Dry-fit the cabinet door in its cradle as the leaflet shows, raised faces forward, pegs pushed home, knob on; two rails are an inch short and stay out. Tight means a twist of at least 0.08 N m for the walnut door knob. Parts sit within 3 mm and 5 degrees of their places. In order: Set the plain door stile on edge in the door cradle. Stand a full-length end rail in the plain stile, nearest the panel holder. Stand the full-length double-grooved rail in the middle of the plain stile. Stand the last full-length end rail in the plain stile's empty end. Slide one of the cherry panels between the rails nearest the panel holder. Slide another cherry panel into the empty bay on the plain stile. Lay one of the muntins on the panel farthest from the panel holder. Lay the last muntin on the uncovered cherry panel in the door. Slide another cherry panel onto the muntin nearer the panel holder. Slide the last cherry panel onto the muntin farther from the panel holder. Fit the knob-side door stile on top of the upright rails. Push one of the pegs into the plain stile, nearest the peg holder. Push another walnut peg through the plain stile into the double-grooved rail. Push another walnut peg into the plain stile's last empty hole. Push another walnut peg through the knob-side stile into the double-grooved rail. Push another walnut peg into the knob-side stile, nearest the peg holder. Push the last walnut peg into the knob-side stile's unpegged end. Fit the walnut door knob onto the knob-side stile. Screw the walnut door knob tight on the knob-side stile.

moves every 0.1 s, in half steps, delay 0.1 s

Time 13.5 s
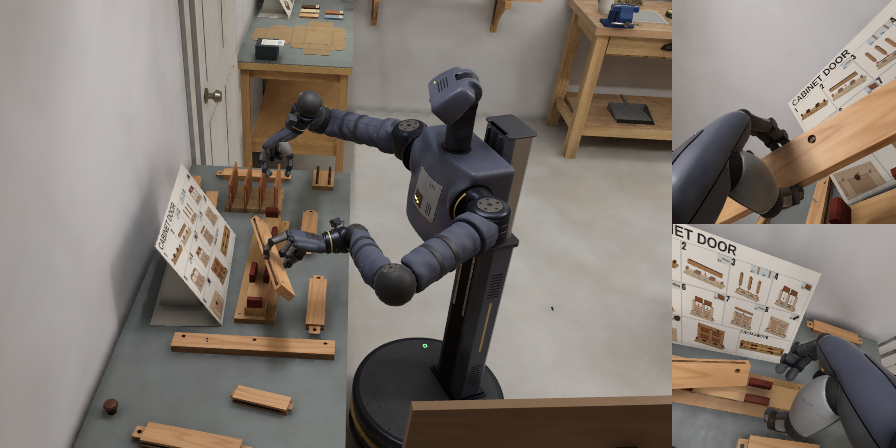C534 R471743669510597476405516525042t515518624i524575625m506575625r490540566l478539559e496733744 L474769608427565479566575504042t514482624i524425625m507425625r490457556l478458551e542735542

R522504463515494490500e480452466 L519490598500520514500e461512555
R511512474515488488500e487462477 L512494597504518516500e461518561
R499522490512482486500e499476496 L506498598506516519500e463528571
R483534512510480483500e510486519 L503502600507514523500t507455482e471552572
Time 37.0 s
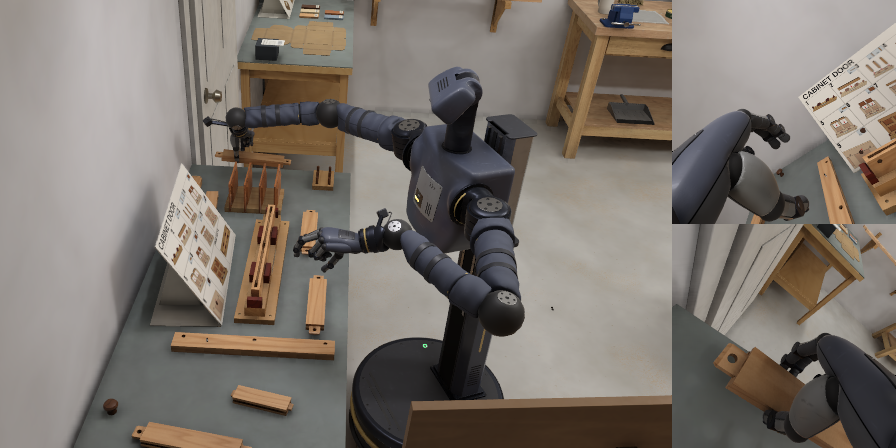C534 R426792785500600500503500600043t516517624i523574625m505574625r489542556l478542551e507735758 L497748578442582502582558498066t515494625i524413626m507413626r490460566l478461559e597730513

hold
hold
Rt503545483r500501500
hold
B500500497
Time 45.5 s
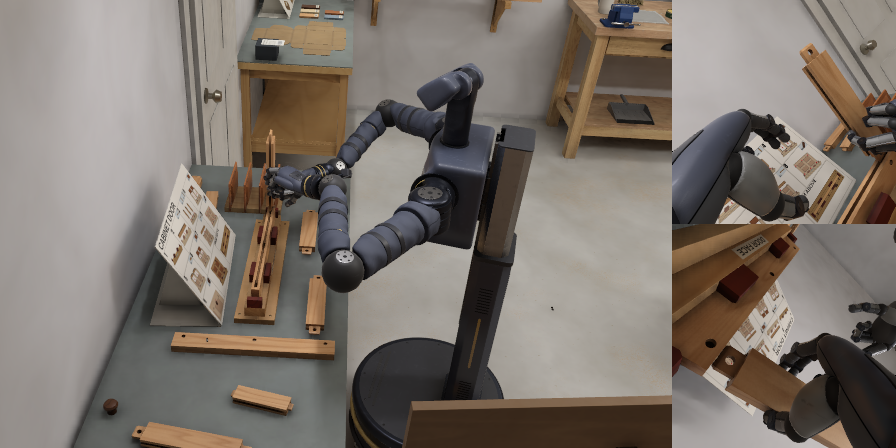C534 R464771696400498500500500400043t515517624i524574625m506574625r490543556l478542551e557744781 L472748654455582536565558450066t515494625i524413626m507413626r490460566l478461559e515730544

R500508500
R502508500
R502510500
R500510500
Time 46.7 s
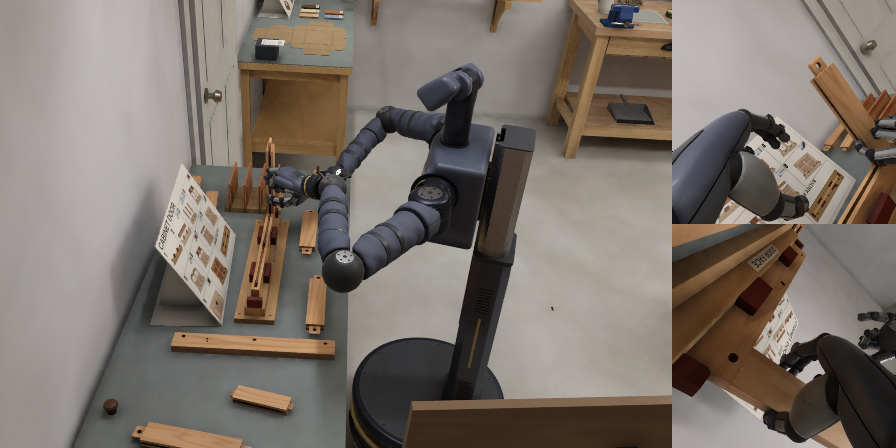C534 R464777696400497500500499400043t515517624i524574625m506574625r490543556l478542551e558750780 L472748654455581536565558450066t515494625i524413626m507413626r490460566l478461559e515730544

hold
hold
R500500500500500500500
hold
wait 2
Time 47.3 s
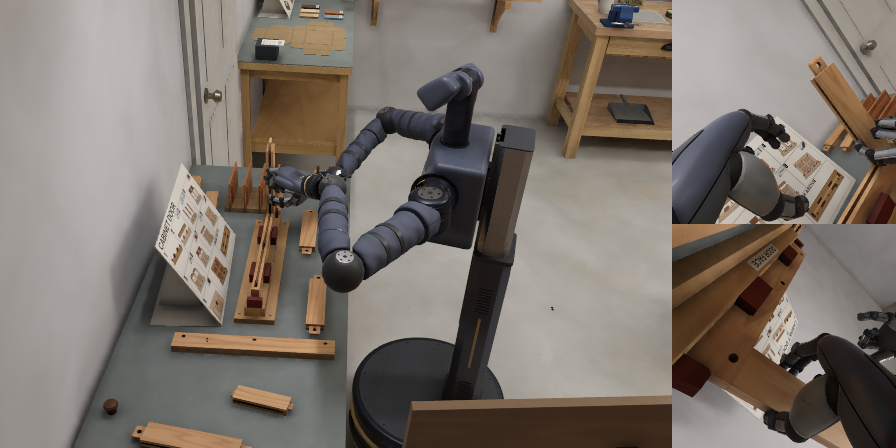C534 R464777696400497500500499400042t515517624i524574625m506574625r490543556l478542551e558750780 L472748654455582536565558450066t515494625i524413626m507413626r490460566l478461559e515730544

R500500500
hold
Rt506545483
hold
Rt505544484i497478494m500478491 Lm500501500
R500504500t502522496i499489498m500489497 L498506484500494498500t500497500i499500500m500502500
R500508500t499500500i501500500m499500500 L493514459501486496500t500491500i499503500m500504499r500500498l501500499
R500510500500500498500t500498500i500502500m499501500 L489520433503478492500t500497500i500501500m500502500r499500500l501500500
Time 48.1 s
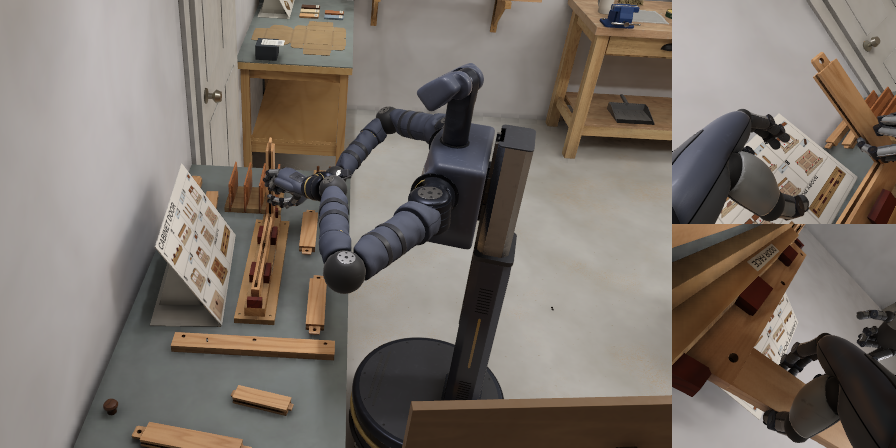C534 R464777696400497500500499400044t515515625i524574625m506575626r490543556l478542551e558750780 L471750650454582534568557454062t515491625i524413626m507415625r490460566l479461559e518730541

Rt500498500i500503500m500503500 L487526413505470489500t500502500m500499500
R516504502t501497500i500503500m500503500 L484530405504466487500r500500501l500500501
R543500503t501493500i500508500m501508500r500499502l500499502 L481530402504466487500t500503500
R551498508495502495500t501491500i500511500m500511500r500498504 L483530401502466488500
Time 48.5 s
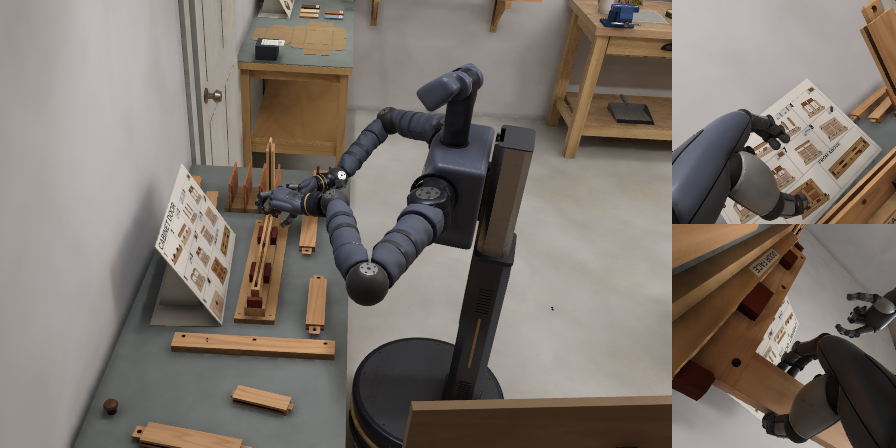C534 R468779697400498500500499400054t515511625i524579626m506580626r490543557l478542551e560751782 L468756629454585526582552474063t515492625i524414626m507414625r490460566l479461559e532730532

R542496517488506485500t500495500i500508500m500508500r500498507l501498506 L487532401502464488500
R534492530479508476500i500503500m500503500r500500504l501499503 L485532401504464487500
R531490540472510467500t500501500r500500504l501498504e540468527 L483532399504466487500
R533488550467514462500i500499500l501499503e544456529 L483532401502466488500
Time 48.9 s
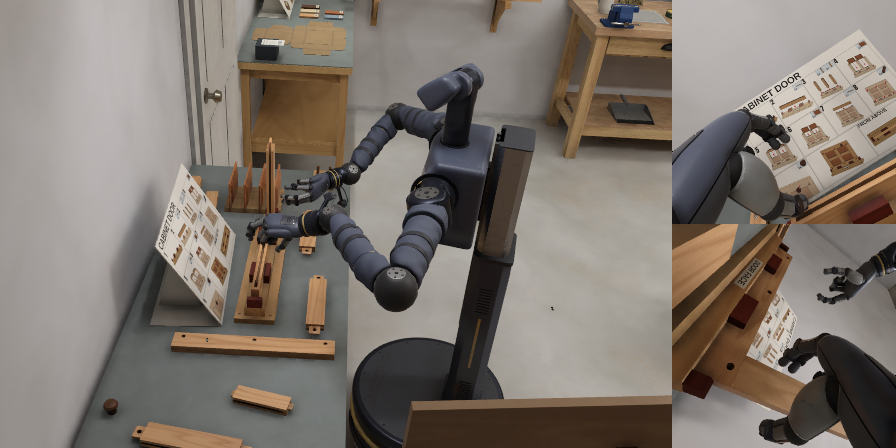C534 R477778703401516505492485401066t515506625i524587626m506587626r490541563l478540556e569746787 L465764607457589517590544499064t515493625i524414626m507414625r490460566l479461560e546727526

R535486556467518460500t500501500r500500502e552456528 L485530401502464488500
R534484562467522460500r500500502l500500502e556454525 L483530401502464488500e537496489
R532482564467526460500 L483532399502466488500
R533480566467530462500r500499501 L483530399505466489500
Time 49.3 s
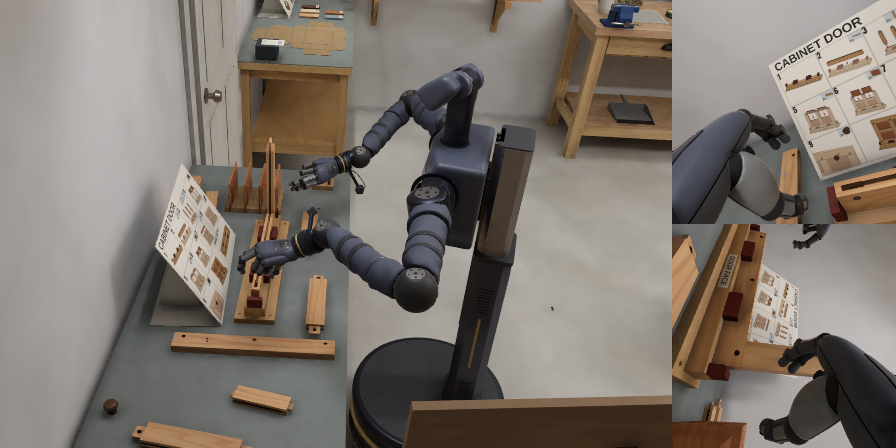C534 R484776717413547512469467411065t515507625i524586626m506587626r490541565l478539559e581736793 L462771584462592509590535524064t515493625i524414626m507414625r490460566l479461560e555726524

R533478570469534464500 L483532399505464489500
R536478574469536466500 L483532401504464487500
R540476574470538468500 L481530402502466488500
R541476567472536471500 L481530400502466488500
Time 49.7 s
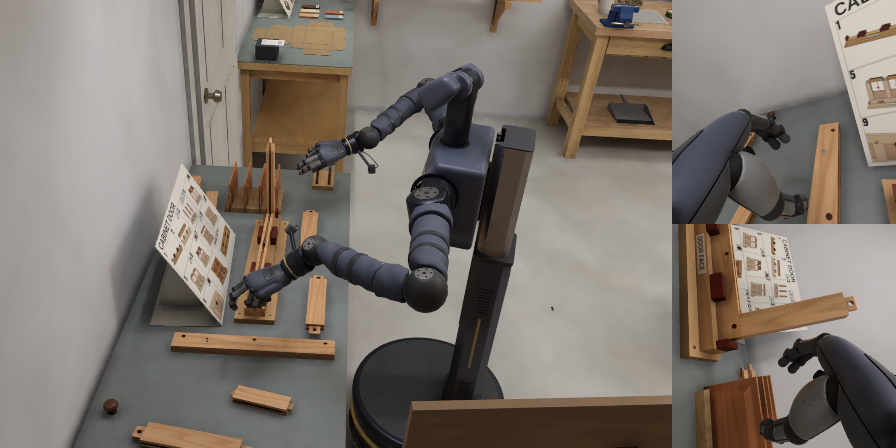C534 R493771733433572519438460433065t515507625i524586626m506587626r490540566l478539559e596727796 L458778562469595503583526549064t515493625i524414626m507414625r490460566l479461560e558724524

R540478559477530475500 L483530399502464488500
R534482548483524480500 L483532399504464487500
R527486537486520486500 L481532400504466487500
R531484540486520486500 L481530400502466488500
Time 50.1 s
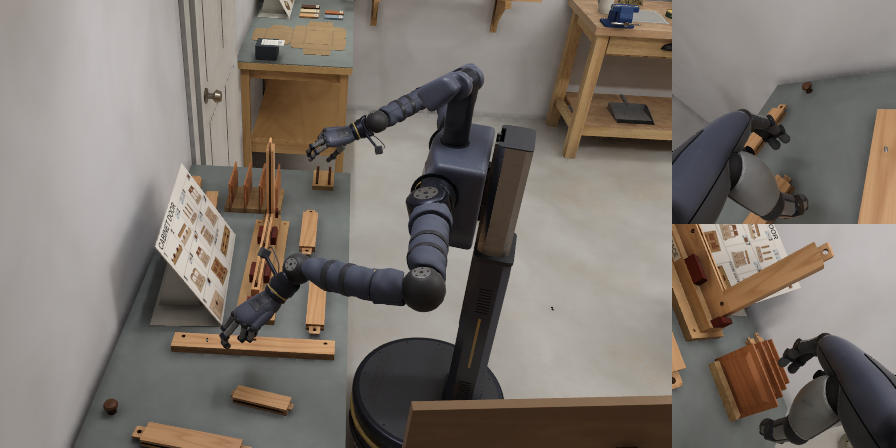C534 R501768744448584519421462452065t515507625i524586626m506587626r490540566l478539559e608726796 L455785539478598500569516570064t515493625i524414626m507414625r490460566l479461560e556725524

R541480551483524480500 L483530399502466488500
R554476562479528476500 L483530401503466490500
R565472570476530473500 L483530399503464490500
R570472576476530471500 L483532399502464488500
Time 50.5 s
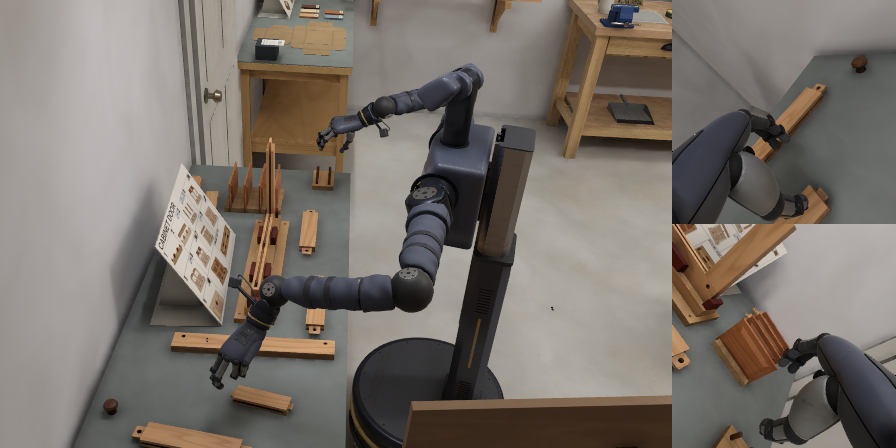C534 R513763757467593514408471475065t515507625i524586626m506587626r490540566l478539559e623729793 L452792517487599498549508587064t515493625i524414626m507414625r490460566l479461560e548727526

R570474576476530469500e554528481 L481532400502466488500
R568478572480526468500e534528486 L482530406502468488500
R561480567484522470500 L483526413503470490500
R549484556487518475500 L487520431501476492500e441516526
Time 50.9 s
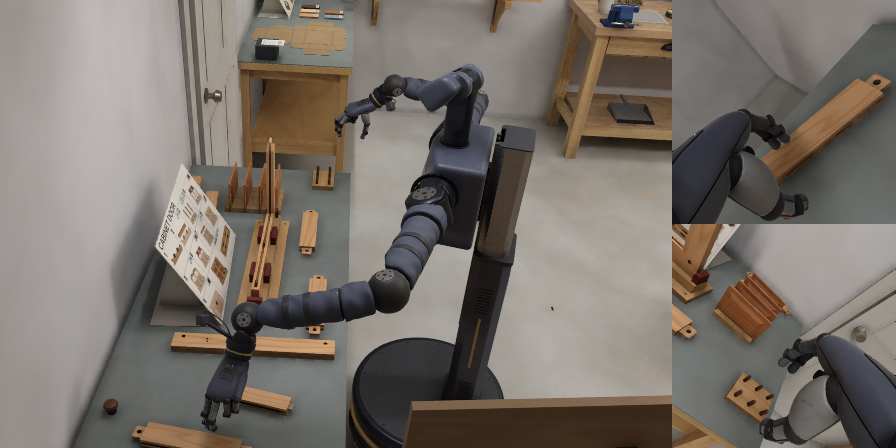C534 R529758773490599503401490497065t515507625i524586626m506587626r490540566l478539559e633735790 L449799496497600500527501596064t515493625i524414626m507414625r490460566l479461560e536732530

R536488542492514481500 L492516451499482494500
R521492526496508486500 L492506471500490498500
R507498511 L497504488
L500500498
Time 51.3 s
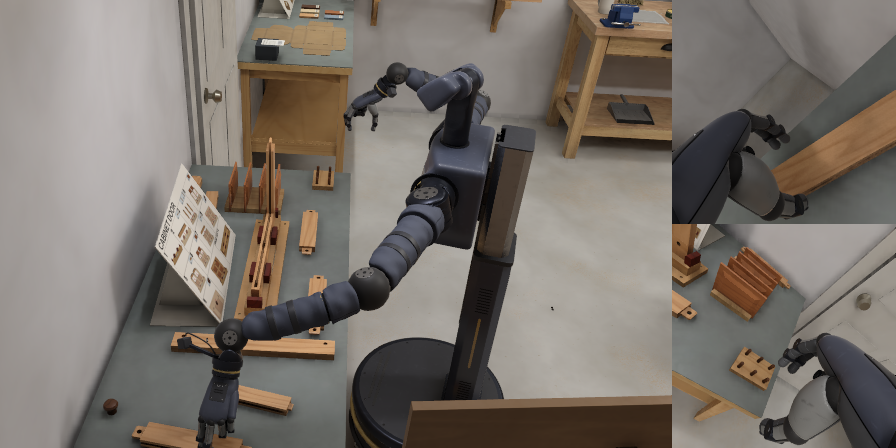C534 R535756779500600499400500504065t515507625i524586626m506587626r490540566l478539559e633735789 L448801488500600501518499598064t515493625i524414626m507414625r490460566l479461560e529734534

R500500500500500500500
hold
L500516500
L498540498498498500500
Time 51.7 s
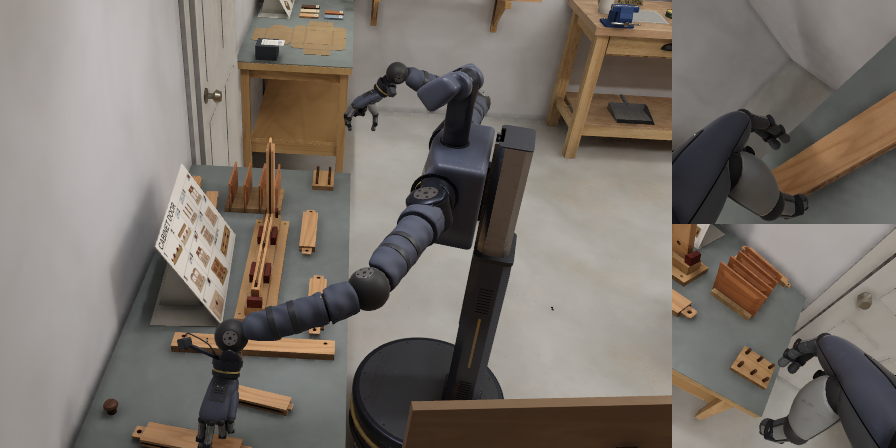C534 R535756779500600499400500504065t515507625i524586626m506587626r490540566l478539559e633735789 L448802488500600500519500598064t515493625i524414626m507414625r490460566l479461560e529734534

L498550500
L500542500
L500526500
hold
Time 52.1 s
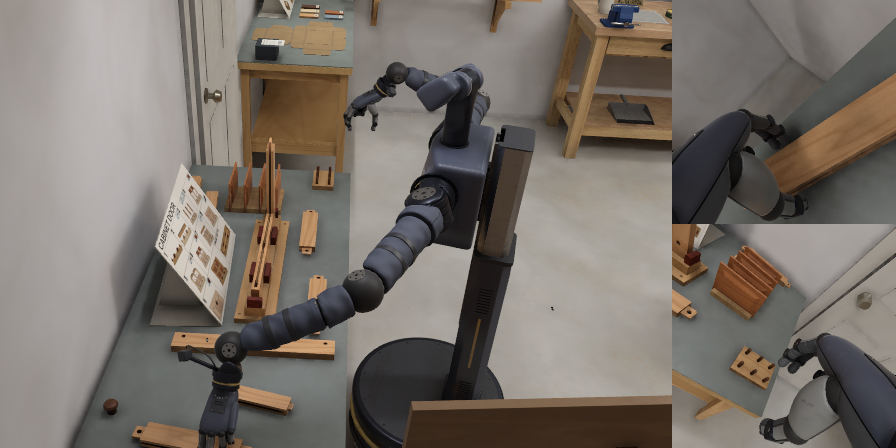C534 R534756779500600499400500504065t515507625i524586626m506587626r490540566l478539559e633735789 L447811488500600499518501598064t515493625i524414626m507414625r490460566l479461560e526737536

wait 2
L500500500
Lt500496500i500504500m500505500
hold
Lt500496500i500504500m500505500
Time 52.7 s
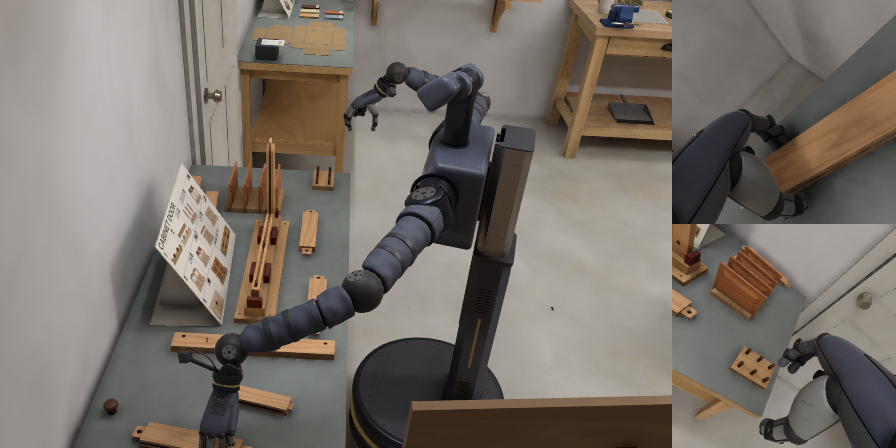C534 R535756779500600499400500504065t515507625i524586626m506587626r490540566l478539559e633735789 L447811488500600499518501598058t515490625i524417626m507418625r490460566l479461560e526737536

Lt500496500i500505500m500505500
Lt500496500m500505500
Lt500496500i500505500m500505500
Lt500496500i500505500m500505500
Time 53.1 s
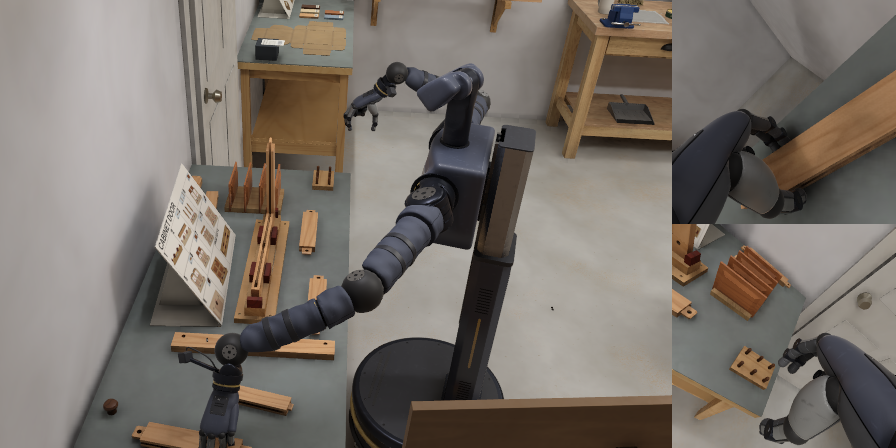C534 R535756779500600499400500504065t515507625i524586626m506587626r490540566l478539559e633735789 L448811488500600499518501598049t515486625i524422626m507423625r490460566l479461560e526737536

Lt500501500i500506500m500505500
Li500506500m499500500
Lt500488499i499505499m499505499r500500499l500500499
Lt502469493i498511497m499512496r500500497l500500498
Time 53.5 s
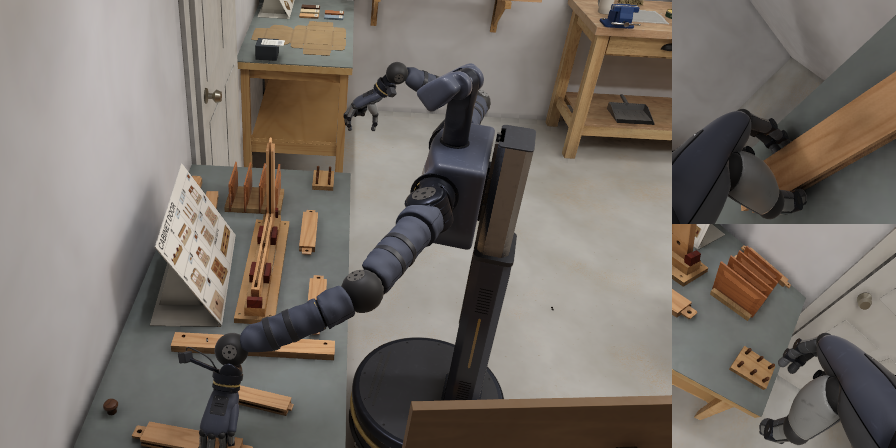C534 R535756779500600499400500504065t515507625i524586626m506587626r490540566l478539559e633735789 L448811488500600499518501598046t515487625i524426626m506425626r490460566l479461559e526737536

Lt504455485i498519494m500520492l501500497
Lt504455484i498522494m500521492r500500497
Lt504455483i498524493m499524491r500500497l501499497
Lr500500497
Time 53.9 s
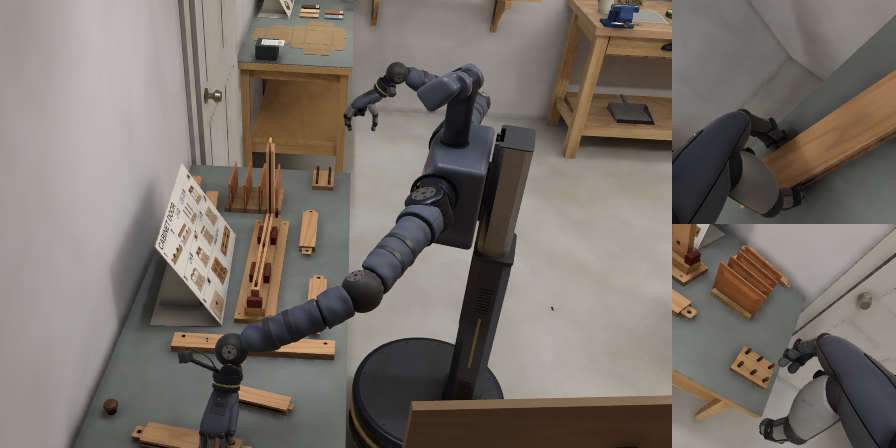C534 R535756779500600499400500504065t515507625i524586626m506587626r490540566l478539559e633735789 L448811488500600499518501598042t515482624i524426625m506426625r490460562l479461556e526737536

Lr500500497l500500498
Lt505456483r500500497l500500498
hold
Lr500499498l500499498
Le504510499
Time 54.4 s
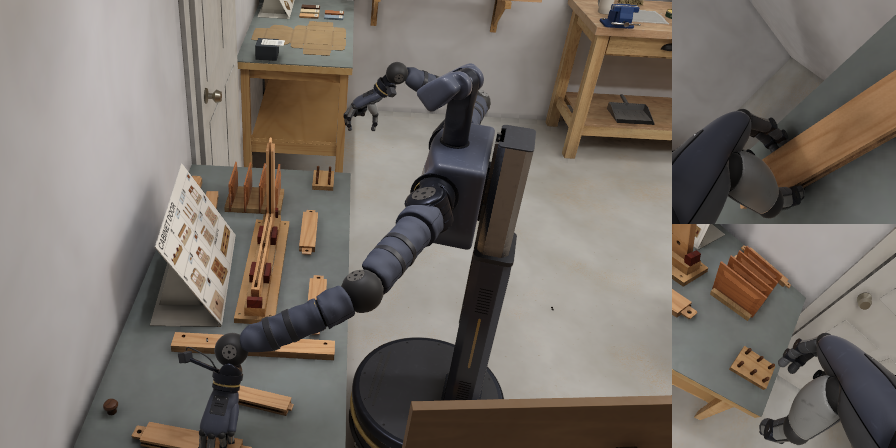C534 R535756779500600499400500504065t515507625i524586626m506587626r490540566l478539559e633735789 L447811488500600499518501598042t515482624i524426625m506426625r490460559l479460553e526737536

Le508518499
Lr499499499l500499499
Le506516499
hold
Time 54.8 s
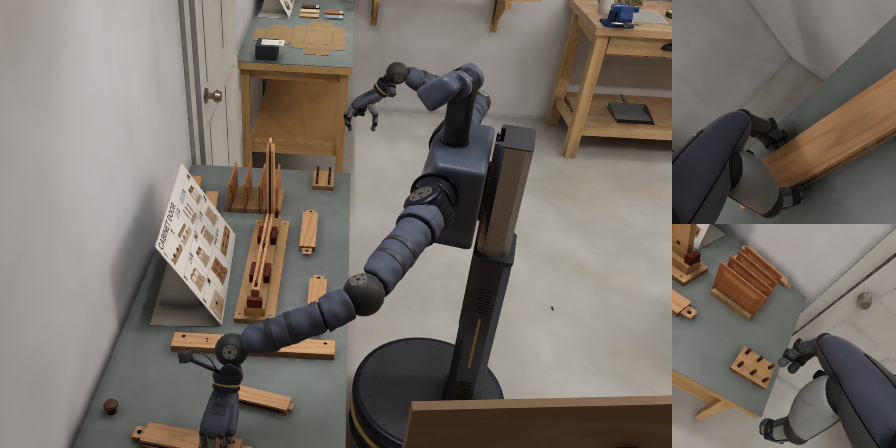C534 R535756779500600499400500504065t515507625i524586626m506587626r490540566l478539559e633735789 L447811488500600499518501598042t515482624i524426625m505426625r490459557l478459552e527741536

Lr500499499e506520501
hold
Le504520501
Le508524503
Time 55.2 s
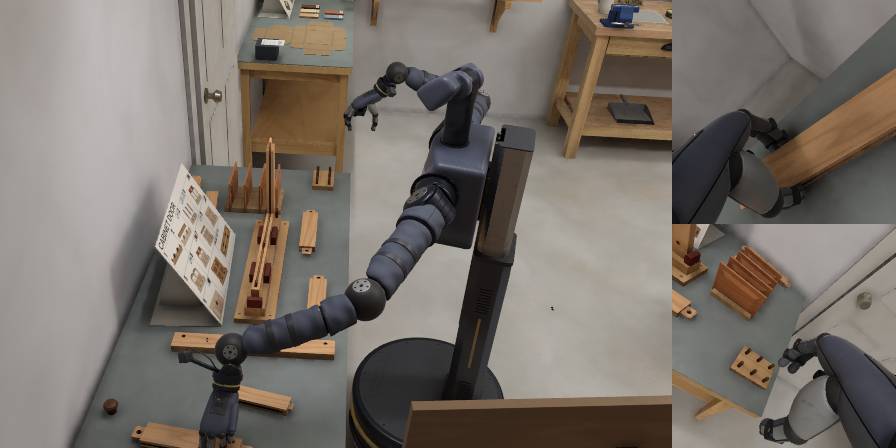C534 R535756779500600499400500504065t515507625i524586626m506587626r490540566l478539559e633734789 L447811488500600499518501598042t515482624i524426625m505426625r490458556l478458551e528745536

Le504524503
Le501520504
Le503524506
Le503526508
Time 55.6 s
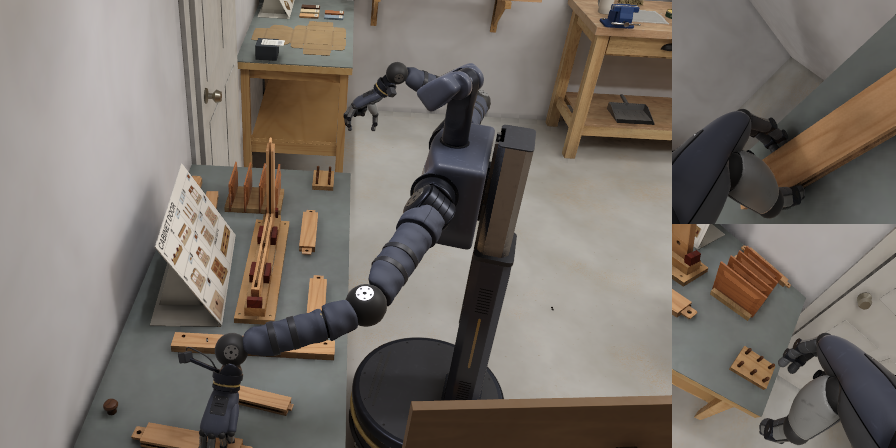C534 R535756779500600499400500504065t515507625i524586626m506587626r490540566l478539559e633735789 L448811488500600499518501598042t515482624i524426625m505426625r490458556l478458551e529750537

Le501526508
Le499528510
Le500528512
Le498528514
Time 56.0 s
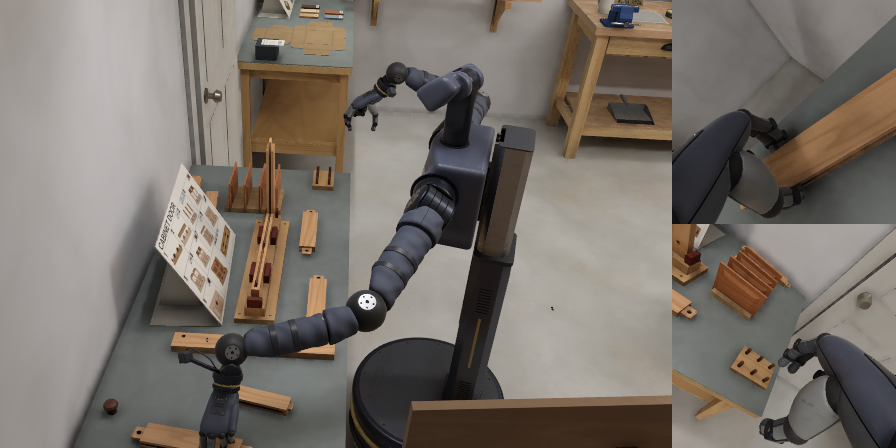C534 R535756779500600499400500504065t515507625i524586626m506587626r490540566l478539559e633735789 L448811488500600500518500598042t515482624i524426625m505426625r490458556l478458551e529756539

Le496528515
hold
hold
L500494502
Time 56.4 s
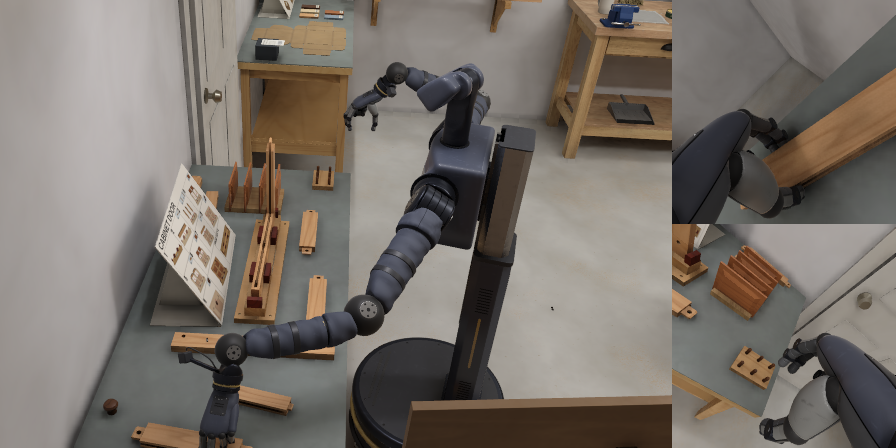C534 R535756779500600499400500504065t515507625i524586626m506587626r490540566l478539559e633735789 L448811488500600499518501598042t515482624i524426625m505426625r490458556l478458551e528759541

L500472502
L499450506500502502500
L499440526499502510500
L504442548500502518500
